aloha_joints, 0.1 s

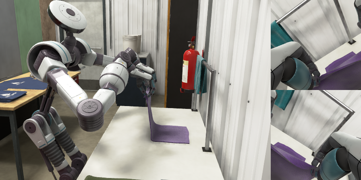R joints 80 40 -54 135 35 -105 67, 604 -78 1100, 14 0 -99, 99 2 14, 0, tips 23 51 151, 29 73 154, 6 70 153. L joints 85 48 -59 137 40 -100 72, 600 117 1099, 13 1 -99, -99 -2 -13, 0, tips 21 -54 151, 27 -71 154, 6 -66 152. Torso joints 489. Base. Camera 739 -1475 1502, -14 96 -26, 99 15 0
[1.485, 0.833, -1.030, 2.388, 0.699, -1.752, 1.253, 0.00, 0.021, -0.054, 0.151, 0.027, -0.071, 0.154, 0.006, -0.066, 0.152, 1.397, 0.698, -0.943, 2.364, 0.613, -1.831, 1.177, 0.00, 0.023, 0.051, 0.151, 0.029, 0.073, 0.154, 0.006, 0.070, 0.153, 0.489, 0.000, 0.000, 0.000]

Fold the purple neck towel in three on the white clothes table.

[1.445, 0.846, -1.042, 2.414, 0.710, -1.755, 1.280, 0.00, 0.025, -0.080, 0.139, 0.029, -0.050, 0.145, 0.006, -0.060, 0.149, 1.359, 0.703, -0.951, 2.387, 0.634, -1.850, 1.198, 0.00, 0.025, 0.077, 0.140, 0.029, 0.051, 0.145, 0.007, 0.062, 0.149, 0.489, 0.000, 0.000, 0.000]
